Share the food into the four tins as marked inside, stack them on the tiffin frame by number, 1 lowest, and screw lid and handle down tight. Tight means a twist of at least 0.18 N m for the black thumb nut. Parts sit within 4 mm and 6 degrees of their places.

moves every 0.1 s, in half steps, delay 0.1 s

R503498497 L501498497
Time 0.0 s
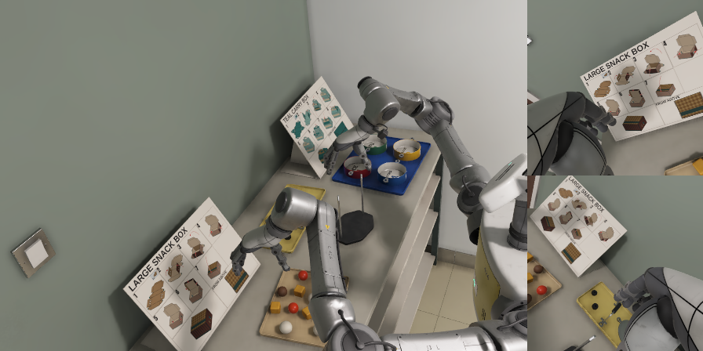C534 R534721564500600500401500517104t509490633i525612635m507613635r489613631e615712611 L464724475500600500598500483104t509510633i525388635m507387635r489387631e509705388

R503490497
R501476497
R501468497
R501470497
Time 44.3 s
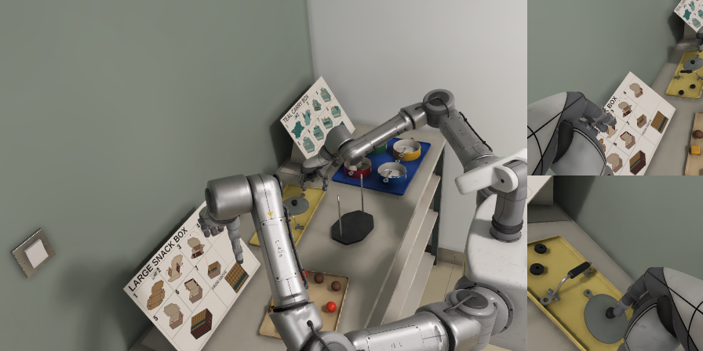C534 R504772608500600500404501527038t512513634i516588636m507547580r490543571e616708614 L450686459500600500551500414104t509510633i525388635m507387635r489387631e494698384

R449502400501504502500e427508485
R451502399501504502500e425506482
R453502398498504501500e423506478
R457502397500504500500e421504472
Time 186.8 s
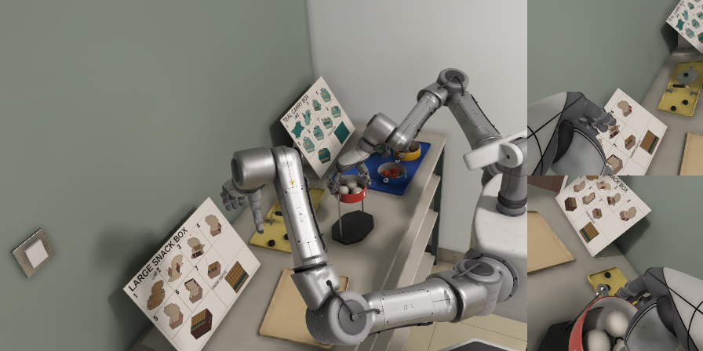C534 R537751579500600500400500498104t509490632i525613635m507614635r489613631e634699633 L462687481500600501550500414104t509510633i525388635m506387635r489387631e506698406

Rt499521503r501498500
Rt499521503
Rt499521503
R503508501t499521503r501497501
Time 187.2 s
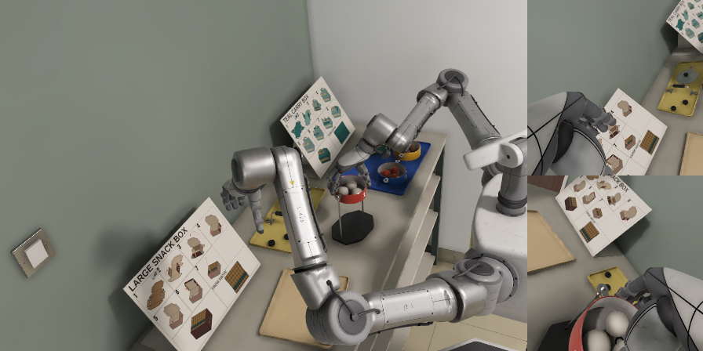C534 R537751579500600500400500498104t509490632i525613635m507614635r489613631e634699633 L462687481500600500550500414104t509510633i525388635m507387635r489387631e506698406

R503524501t499521503
R504542500t499521503
R502550499t499521503e492524508
R502556499t499521503r501498500e490526506
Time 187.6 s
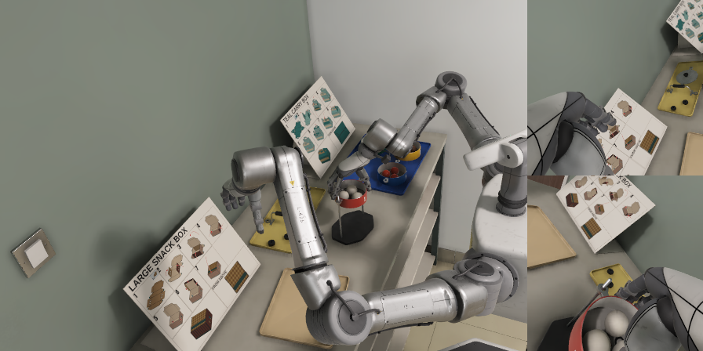C534 R537759579500600500400500498104t509490632i525613635m507614635r489613632e633703635 L462687481500600501550500414104t509510633i525388635m507387635r489387631e506698406

R502554499t499521503
R504556498t499521503
R504556498t499521503r501497501
R503556501t499521503
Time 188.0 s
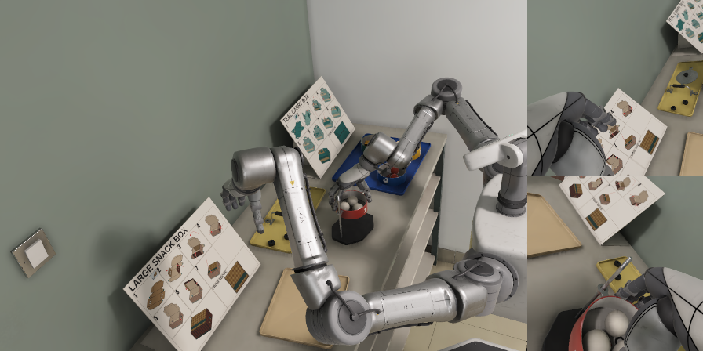C534 R537771579500600500400500498104t509490632i525613635m507614635r489613631e632710636 L462687481500600501550500414104t509510633i525388635m506387635r489387631e506698406

R503554501t499521503
R502552499t499521503
R502550499t499521503
R502542499t499521503m501493501r501498500
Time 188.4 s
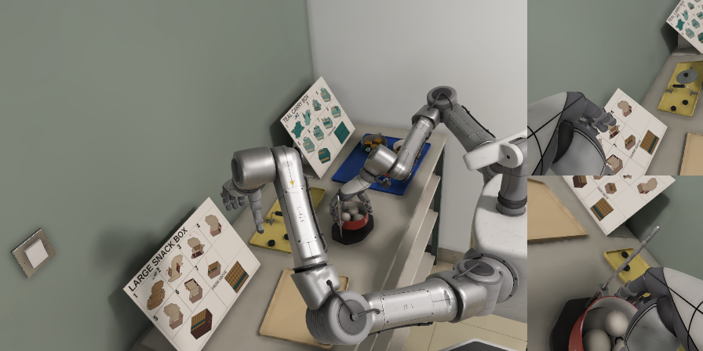C534 R537782579500600500400500498104t509490632i525613635m507614635r489613632e630717637 L462686481500600501550500414104t509510633i525388635m506387635r489387631e506698406

R502528499t499521503
R502516499t499521503
Rt499521503r500497501
Rt499521503
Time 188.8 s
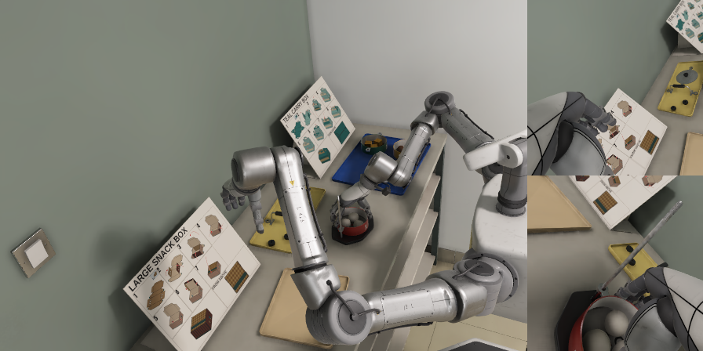C534 R537787579500600500400500498104t509490633i525613635m507614635r489613631e629722638 L462686481500600501550500414104t509510633i525388635m507387635r489387631e506698406

Rt499521503
Rt499521503
R502500499t499510502i499494502m500496500r501499500
Rt500501500i500499500m500500501r500500499
Rt500499500i500501500m500501500r500501500
Rm500501499r500501500
R504496498t500500501i500502499m500501499r500502500
R504490498i500503498m500502498r500502499e497488499
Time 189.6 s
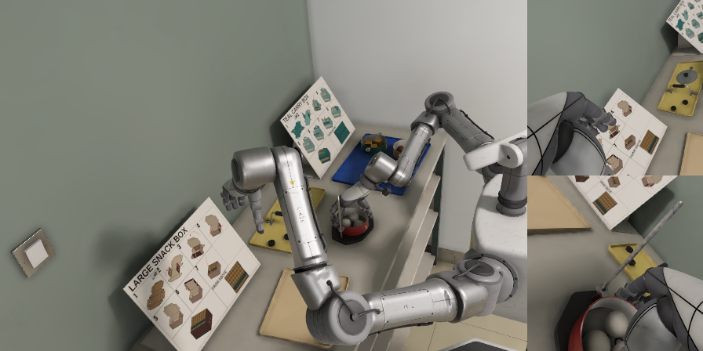C534 R537787579500600500400500498104t508487632i525615634m507615635r489614631e629722638 L462687481500600501550500414104t509510633i525388635m506387635r489387631e506698406

R502476499t500497499i500507496m500505497r500505497e502474499
R503456501t499492495i500511492m500507495r500508495
R502434499i500513492m500506496r500507495
R502414499t500496496i500506495m500503498r500504498
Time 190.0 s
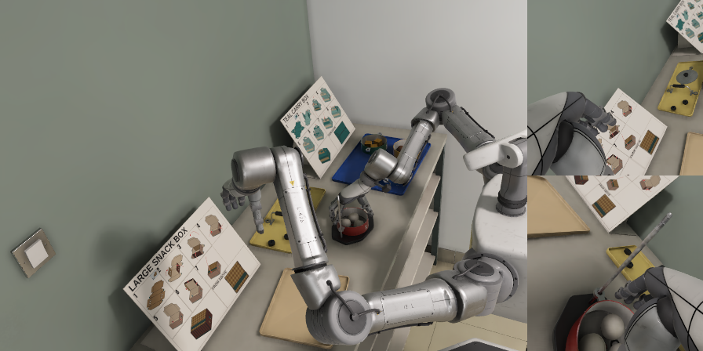C534 R537781579500600500400500498104t508482630i525622630m507621630r489621627e630715637 L462687481500600500550500414104t509510633i525388635m507387635r489387631e506698406

R502400499t500500499i500498501m499500500
R502390499
R503384501r500499500
R503382503e518436481
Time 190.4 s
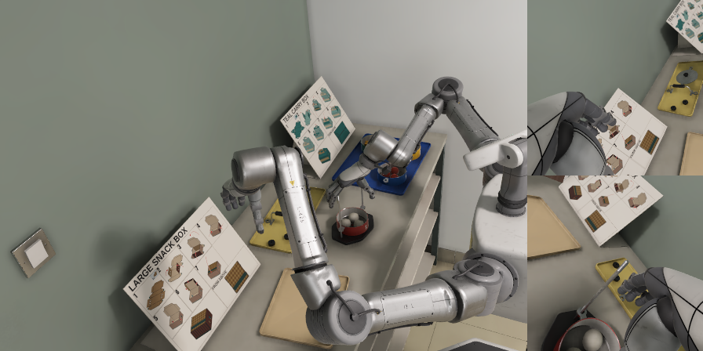C534 R537760579500600500400500498104t508481627i525622629m506622630r489623626e634703634 L462687481500600500550500414104t509510633i525388635m506387635r489387631e506698406

R518402523e538450486
R540434555500498500500e572476496
R559470579500496500500e594500502
R568500591e605514502
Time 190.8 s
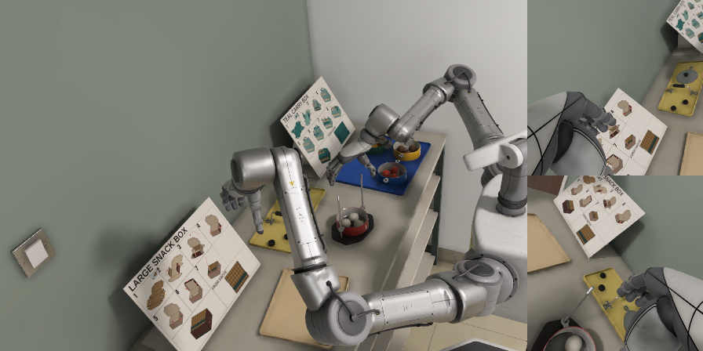C534 R540744584500600501400500497104t508481628i525622629m506622630r489622626e643696633 L462687481500600501550500414104t509510633i525388635m506387635r489387631e506698406

R569520592500498500500e601520497
R568530591500496500500e598520491
R566532589
R566532589500496500500
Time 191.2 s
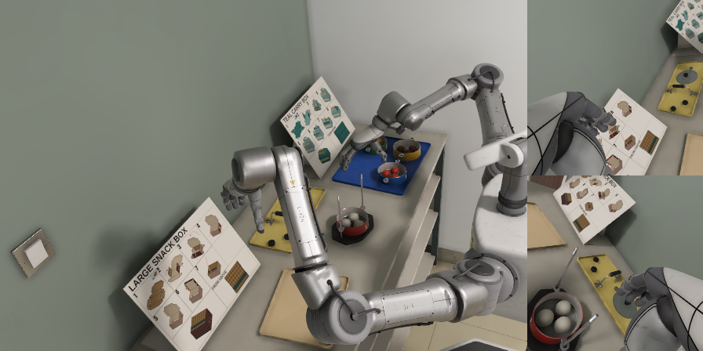C534 R556747606499600500400499494104t508481628i525622629m506622630r489622626e670700631 L462686481500600501550500414104t509510633i525388635m506387635r489387631e506698406

R566532589
R568532589502496499500
R567532587501496497500
R565532588501496497500
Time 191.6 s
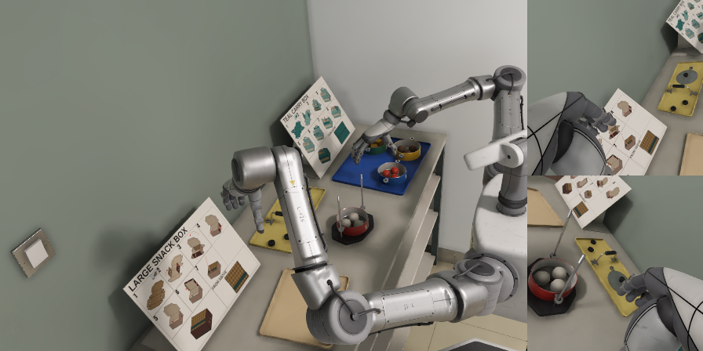C534 R568753623499600500400499492104t508481628i525622629m506622630r489622626e681702628 L462686481500600501550500414104t509510633i525388635m506387635r489387631e505698406

R565532588502496499500
R566530589502496499500
R567530587502496499500
R567532587500496500500
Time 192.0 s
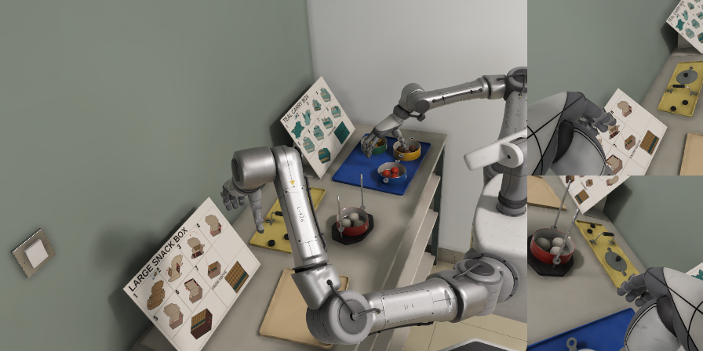C534 R581760642499600500401499489104t508481628i525622630m506622630r489622626e691703623 L462686481500600501550500414104t509510633i525388635m507387635r489387631e505698406

R565532588502496499500
R566530589502496499500
R565532588501496497500
R565534588
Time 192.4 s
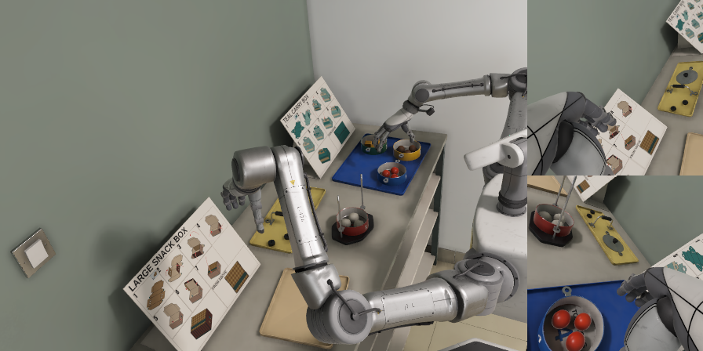C534 R596768663499600500401499485104t508481628i525622630m506622630r489622626e693704622 L462686481500600500550500414104t509510633i525388635m506387635r489387631e505698406

R563538584502496499500
R560542581
R549542566502498499500
R534540544
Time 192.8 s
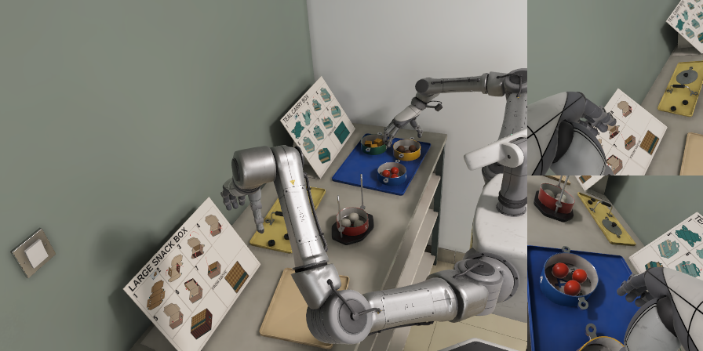C534 R608776679499600500401499483104t508481628i525622630m506622630r489622626e690705624 L462686481500600500550500414104t509510633i525388635m507387635r489387631e505698406

R517528521
R509512505
hold
hold
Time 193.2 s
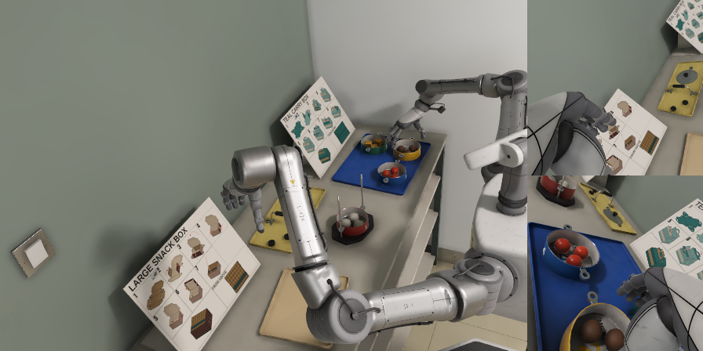C534 R612782685500600500402500483104t508481628i525622630m506622630r489622626e687707627 L462686482500600500550500414104t509510633i525388635m507387635r489387631e505698406

hold
hold
hold
R498496496
R498496494
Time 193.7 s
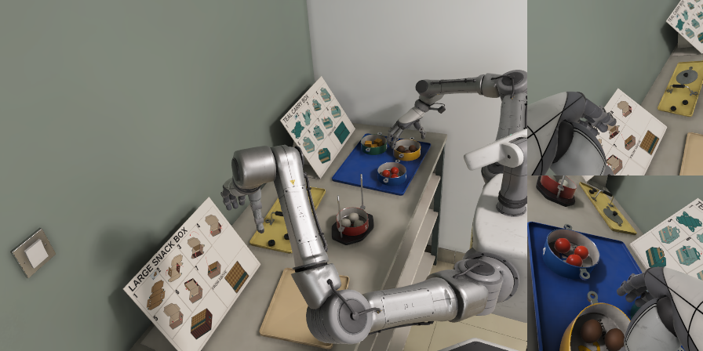C534 R612782685500600500401500483104t508481628i525622630m506622630r489622626e687707626 L462686481500600500550500414104t509510633i525388635m506387635r489387631e505698406

hold
hold
hold
R501512497
R501528497
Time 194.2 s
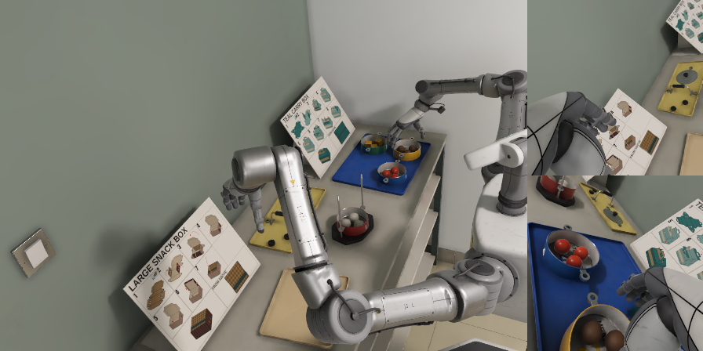C534 R612782685500600500401500483104t508481628i525622630m506622630r489622626e687706626 L462686481500600500550500414104t509510633i525388635m506387635r489387631e505698406

R501534497
R502530499
R502516499
R503504497
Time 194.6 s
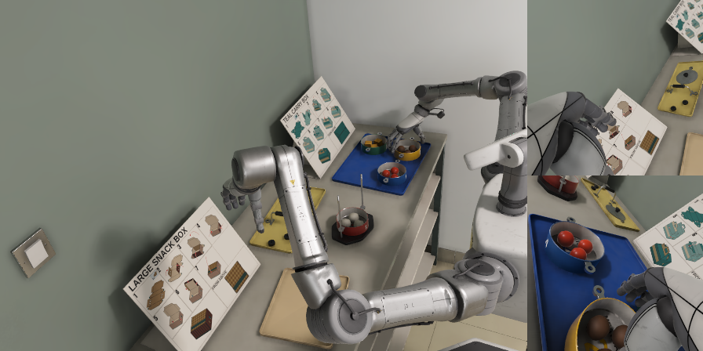C534 R612789685500600500402500483104t508481628i525622630m506622630r489622626e685708628 L462686482500600500550500414104t509510633i525388635m506387635r489387631e505698406

R501496497500500500500
R501496497
Rt500501501i500498501m500498501r500499501
R501500497t500505503i500495503m500495503r500495503
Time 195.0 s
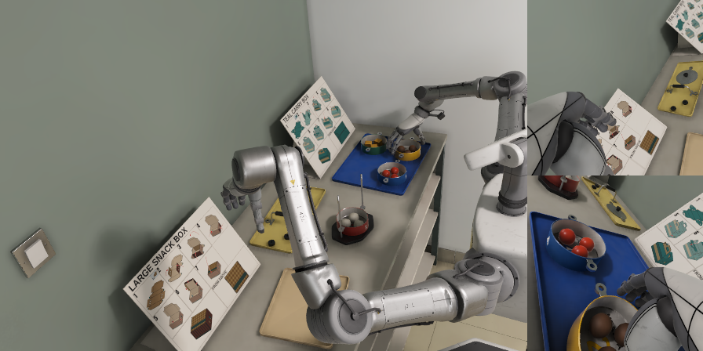C534 R612789685500600500402500483104t508481628i525622630m506622630r489622626e685708628 L462686481500600500550500414104t509510633i525388635m506387635r489387631e505698406

Rt501508505i500492505m500492505r500492505
R501500497t501510505i500490505m500490504r500490504
Rt500503501i500498501m500499500r500494502
R501500497t500508501i499495501m500499500r500495501
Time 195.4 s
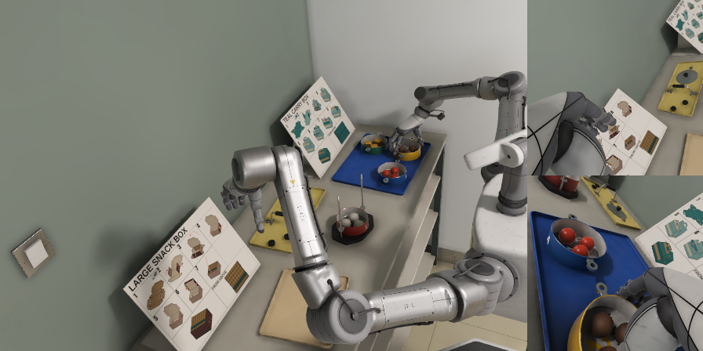C534 R612790685500600500402500483104t508487632i525614634m506614634r489612631e685708628 L462686481500600500550500414104t509510633i525388635m507387635r489387631e505698406

Rt500516502i499492502m500497500
R499500498t500520503i499489503m500494501r500496501
Rt499518503r500495501
Rt499517503i499489503m500494501
Rt499518503
R502496499t499519503i499491503
R502476499t499519503m500496501
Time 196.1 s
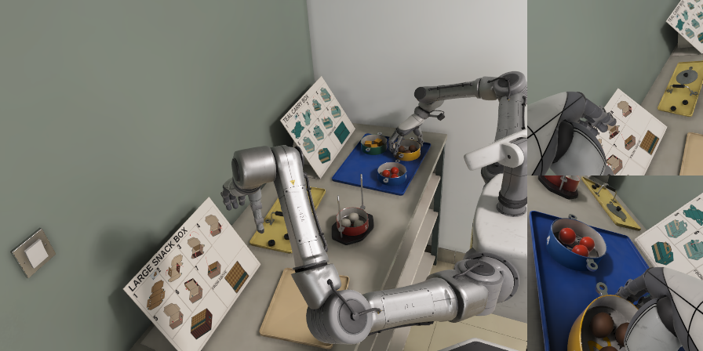C534 R612790685500600500402500483104t509490632i525612635m506613634r488611631e685708628 L462686481500600500550500414104t509510633i525388635m506387635r489387631e505698406

R500452496t499519503
R489424479t499518503i499488503r501496501
R476408463500502500500t498518503
R461412443t498519502
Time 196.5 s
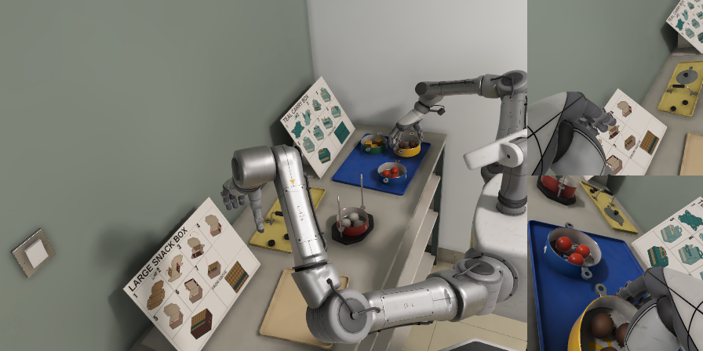C534 R611779683500600500401500483104t509490632i525613635m506614634r488611631e689705625 L462686482500600500550500414104t509510633i525388635m506387635r489387631e505698406

R451426430500504500500t498519502i499490502r501496501
R445438421500504500500t498519502
R442444418500504500500t498516502i499488503m500493501
R440448414t497515502
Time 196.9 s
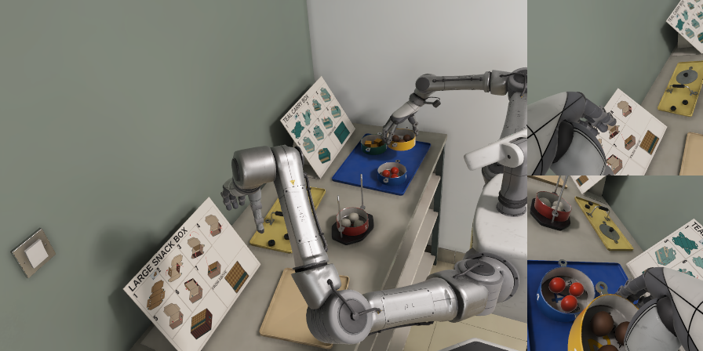C534 R600765668500600500401500486104t509492633i526614634m506616634r489613631e693703622 L462686481500600500550500414104t509510633i525388635m507387635r489387631e505698406

R439452413498504501500t497515502
R440452414499504503500t497516502
R440452414499504503500t497517502r501495501
R440452414500504500500t497517502i499489503
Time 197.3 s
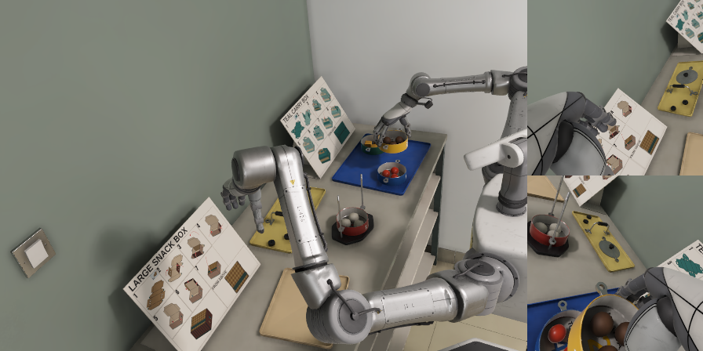C534 R588755651500600500401500489104t509491633i526613634m506615634r489612631e692702622 L462686481500600500550500414104t509510633i525388635m506387635r489387631e505698406

R440452414500504500500t497517502
R440450414499504503500t497517502
R440450414498504501500t497517502
R440452414498504501500t497517502
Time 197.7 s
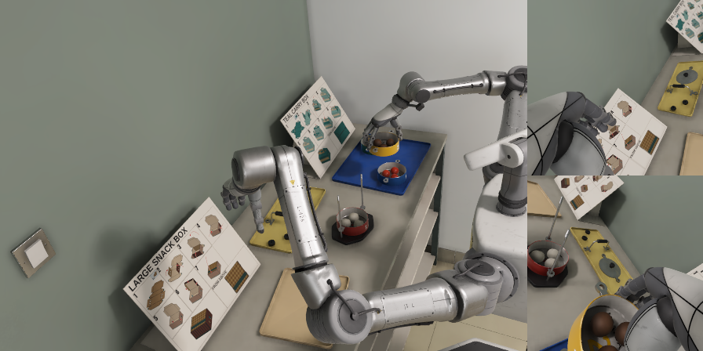C534 R576746635500600501400500491104t509491633i526613634m506615634r489612631e688702624 L462686481500600500550500414104t509510633i525388635m506387635r489387631e505698406

R440454414500504500500t497517502e439494526
R440458414501504502500t497517502e431488522
R439464411499504503500t497517502e422488522
R436474410498504501500t497517502e413490521
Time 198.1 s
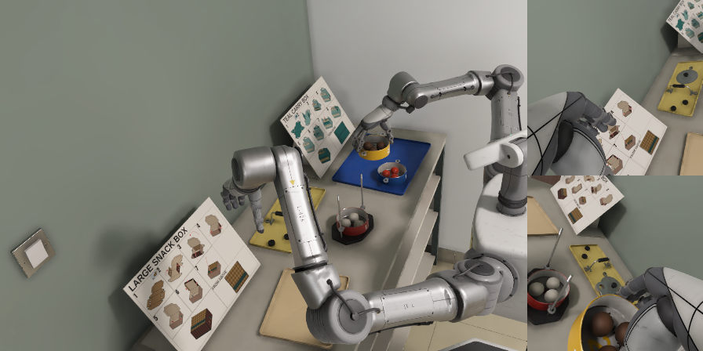C534 R562736615500600501400500495104t509491633i526613634m506615634r489612631e671700630 L462686481500600500550500414104t509510633i525388635m507387635r489387631e505698406

R435482408498504501500t497517502e404490519
R435490408500504500500t496517502e400488514
R435496408501504502500t496517502
R438504409501504502500t496517502
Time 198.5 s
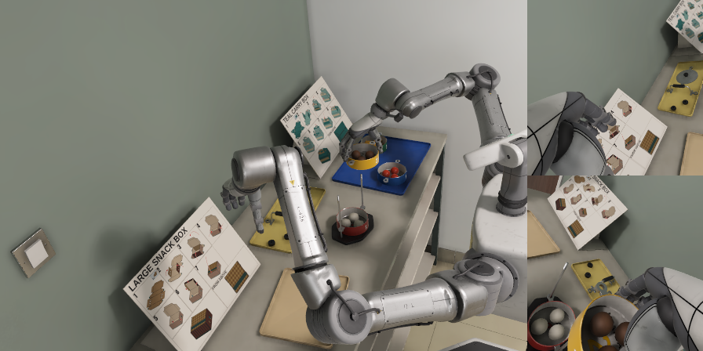C534 R550734599501600500400501498104t509491633i526613634m506615634r489612631e656698633 L462686481500600500550500414104t509510633i525388635m507387635r489387631e505698406

R442512414t496517502
R458526435t496517502
R475538461t496517502i498488503
R491544484498502501500t496516502
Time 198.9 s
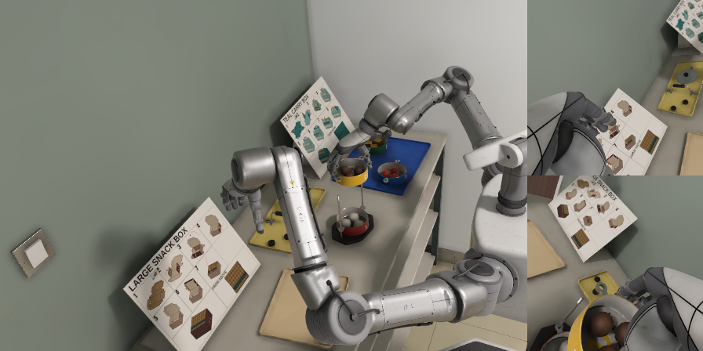C534 R538737581501600501400501500104t509491633i526613634m506615634r489612631e636698633 L462687481500600500550500414104t509510633i525388635m506387635r489387631e506698406

R501538497t496516502
R504522500t496517502
Rt496517502
Rt496517502
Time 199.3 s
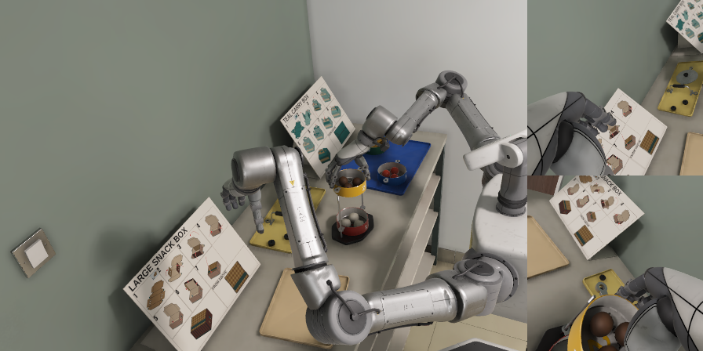C534 R536744579500600500400500501104t509491633i525613634m506615634r489612631e633701634 L462686481500600500550500414104t509510633i525388635m506387635r489387631e506698406

Rt496517502
Rt496517502
Rt496517502
R503498501t495517502
R503498503t495516502
Rt495517502
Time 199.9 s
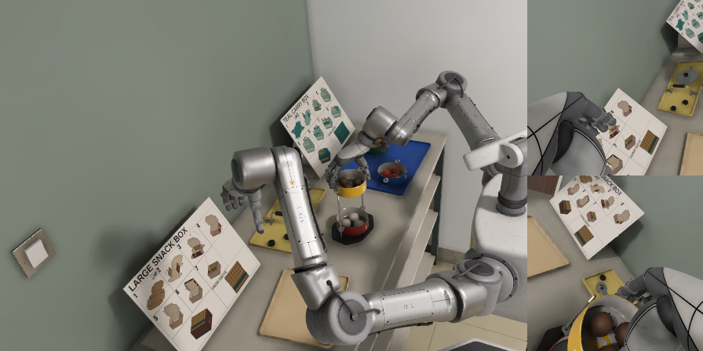C534 R536745579500600500400500501104t509491633i525613634m506615634r489612631e633701634 L462687481500600500550500414104t509510633i525388635m506387635r489387631e506698406

Rt495517502
Rt495517502i499489503
Rt495517502
R504504498t495517502
R504514498t495517502r502495501
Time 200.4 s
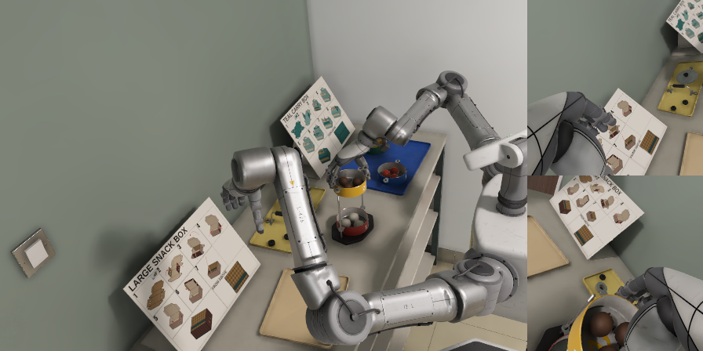C534 R537745580500600500400500501104t509491633i526613634m506615634r489612631e634702634 L462687481500600501550500414104t509510633i525388635m506387635r489387631e506698406

R504520498t495517502e502506504
R504520500500498500500t495517502
R504518500t495517502r501495501
R504516498t495517502
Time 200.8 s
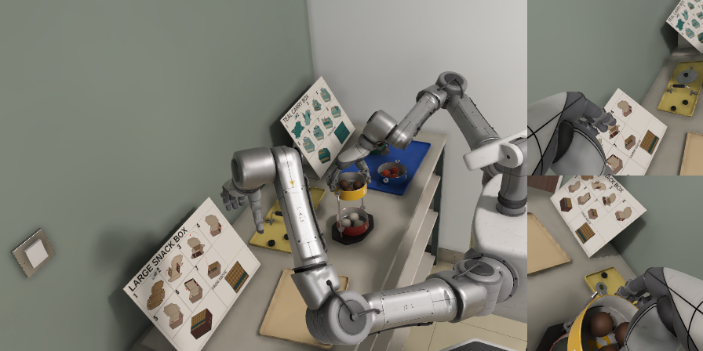C534 R537749580500600500400500500104t509491633i526613634m506615634r489612631e634703634 L462687481500600500550500414104t509510633i525388635m506387635r489387631e506698406

R502510499t495517502
Rt495517502
Rt495517502
Rt495517502
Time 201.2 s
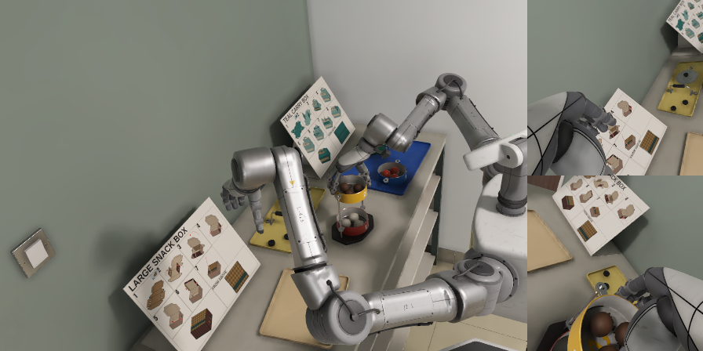C534 R537751580500600500400500500104t509491633i526613634m506615634r489612631e634704635 L462687481500600501550500414104t509510633i525388635m506387635r489387631e506698406

Rt495517502
R502508499t495517502
R502528499t495516502
R502546499500502500500t495516502
R504556498t495516502
R504558498t495517502
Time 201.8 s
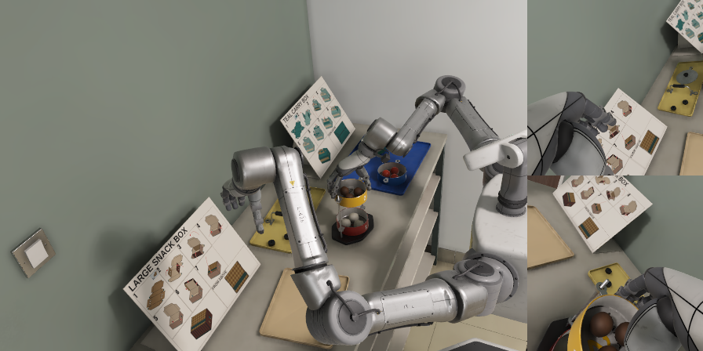C534 R537757580500600500400500500104t509490633i526613634m506615634r489612631e633707635 L462687481500600501550500414104t509510633i525388635m506387635r489387631e506698406

R504558498t495517502i498489503
R503558501t495517502
R502556499t495517502
R502548499t495517502m501494501e493528505
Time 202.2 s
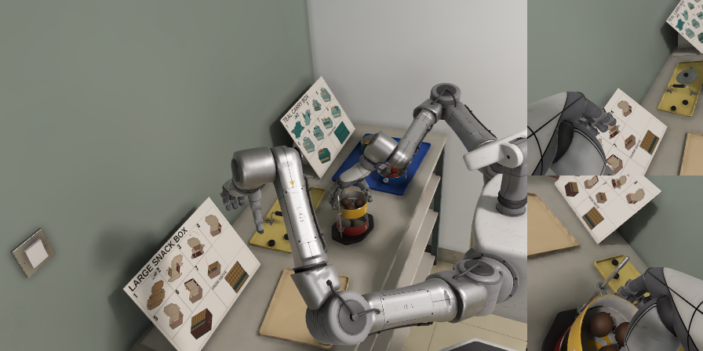C534 R537769580500600500400500501104t509490633i526613634m506614634r489612631e632715637 L462686481500600501550500414104t509510633i525388635m506387635r489387631e506698406

R502534499t495517502
R502518499t495517502m500494500
R504506498t495517502
Rt495517502
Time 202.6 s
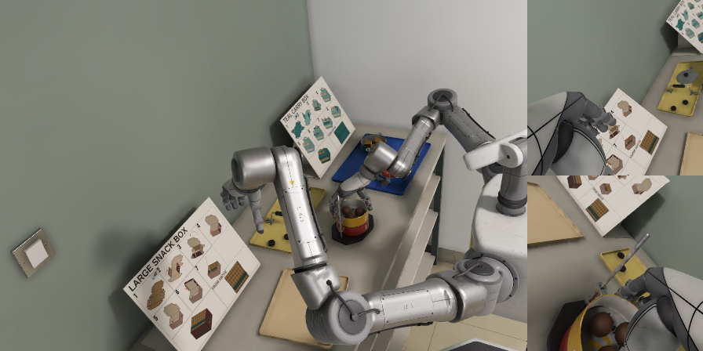C534 R537777580501600500400501501104t509490633i526613634m507614634r489612631e631720638 L462687481500600501550500414104t509510633i525388635m506387635r489387631e506698406

Rt495517502
Rt495517502
R503500501t497508501i499494501m500497500r501498501
Rt500501500i500499500m500500501r500500501
Rt500499500i500501500m500501500r500501500
R500498500i500501500
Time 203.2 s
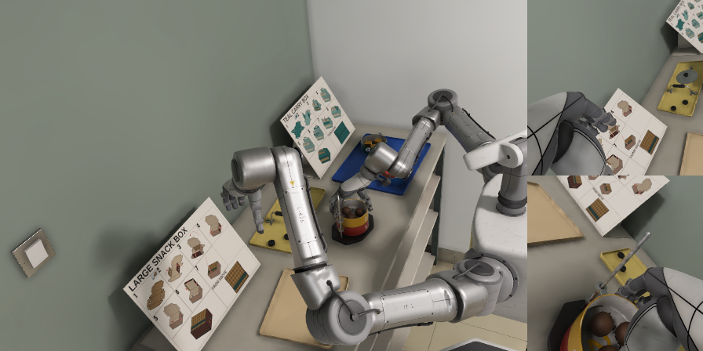C534 R537778580500600500400500501104t509490632i526614634m507616634r489613632e631720638 L462686481500600501550500414104t509510633i525388635m507387635r489387631e506698406

R500494500t500499500i500500499m500501498r500501499
R502490499i500500499
R504476498t500497499i500505496m500505497r500505497
R504456500t499491495i499506494m500508495r500508495
